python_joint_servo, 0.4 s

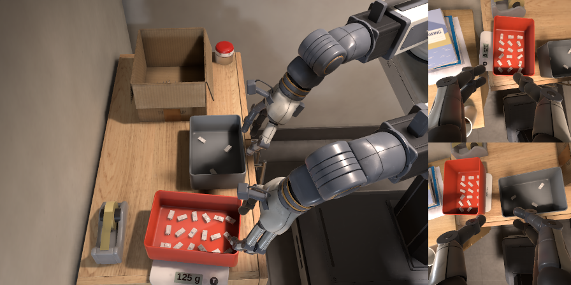R joints -33 98 52 -12 -72 130, 555 108 192, 47 8 -88, -7 -99 -13, 47, tips 0 -33 145, 12 31 146, -12 32 146. L joints 23 99 49 18 -76 58, 590 319 195, 46 -13 -88, -16 -99 6, 47, tips 0 32 145, 12 -32 147, -12 -31 147. Torso joints 631. Camera 654 653 849, -2 -63 -77, -100 3 0
right.servo_j([-0.585, 1.713, 0.052, -0.203, -1.256, 2.273])
right.gripper.move(0.047)
right.move_thumb(0.000, -0.033, 0.145)
right.move_index(0.012, 0.031, 0.146)
right.move_middle(-0.012, 0.032, 0.146)
left.servo_j([0.398, 1.720, 0.049, 0.310, -1.329, 1.011])
left.gripper.move(0.047)
left.move_thumb(0.000, 0.032, 0.145)
left.move_index(0.012, -0.032, 0.147)
left.move_middle(-0.012, -0.031, 0.147)
torso.move(0.631)

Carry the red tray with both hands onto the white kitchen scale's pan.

right.servo_j([-0.581, 1.723, 0.042, -0.202, -1.269, 2.267])
left.servo_j([0.410, 1.730, 0.041, 0.314, -1.346, 1.002])
left.move_thumb(0.000, 0.033, 0.145)
left.move_index(0.012, -0.032, 0.146)
left.move_middle(-0.012, -0.032, 0.146)
